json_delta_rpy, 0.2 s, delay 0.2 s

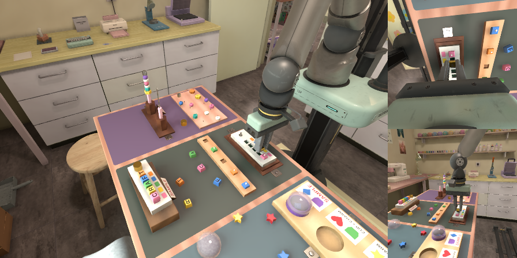R 481 128 53, 0 0 -100, 100 0 0, 15. Camera 859 415 495, -36 -67 -65, -87 49 -2

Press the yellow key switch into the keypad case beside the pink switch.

{"arm": {"position": {"x": 0.0, "y": 0.0, "z": -9.1}, "grip": 0.00}}
